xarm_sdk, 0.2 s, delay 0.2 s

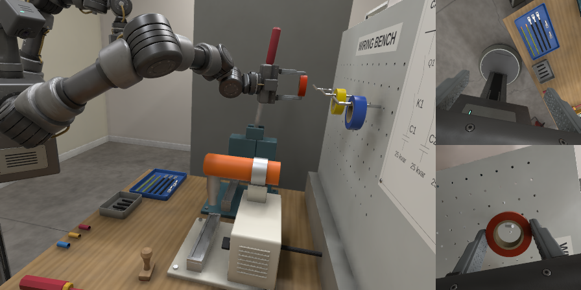R 751 -524 1329, 84 -55 0, 0 0 100, 61. L 386 -16 1341, 0 0 -100, 0 -100 0, 110. Camera 73 -1048 1384, 57 77 -30, 81 -58 5
right.set_servo_cartesian([751.3, -523.6, 1328.5, 90.0, -0.1, 56.7])
right.set_gripper_position(471)
left.set_servo_cartesian([386.2, -16.3, 1341.2, -180.0, 0.0, 0.0])
left.set_gripper_position(850)

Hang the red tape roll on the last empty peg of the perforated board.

right.set_servo_cartesian([780.2, -555.0, 1328.4, 90.0, -0.1, 56.8])
right.set_gripper_position(395)
left.set_servo_cartesian([386.4, -16.7, 1341.0, -180.0, 0.0, 0.0])
